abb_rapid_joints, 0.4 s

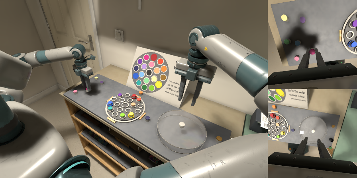R joints 121 46 -98 102 -67 100 -124, 559 -268 248, 0 -1 -100, 0 -100 1, 44. L joints 86 63 -77 119 93 -99 56, 510 351 72, 0 0 -100, 0 -100 0, 25. Torso joints 617. Base. Camera 54 -364 664, 64 47 -61, 58 -81 -1
T_ROB_R: MoveAbsJ [120.5,46.2,-98.1,102.1,-66.7,99.5,-123.6], vmax, fine, tool0;
T_ROB_R: g_MoveTo 44.0;
T_ROB_L: MoveAbsJ [86.3,63.1,-76.8,118.8,93.2,-99.3,56.0], vmax, fine, tool0;
T_ROB_L: g_MoveTo 24.6;
Set_torso [617.2];
Set_base [0.0,0.0,0.0];

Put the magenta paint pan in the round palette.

T_ROB_R: MoveAbsJ [120.5,46.3,-98.1,102.3,-66.7,99.4,-123.6], vmax, fine, tool0;
T_ROB_L: MoveAbsJ [88.9,47.7,-77.3,111.0,93.4,-101.2,63.6], vmax, fine, tool0;
T_ROB_L: g_MoveTo 0.0;
Set_torso [618.0];
Set_base [0.0,0.1,0.0];
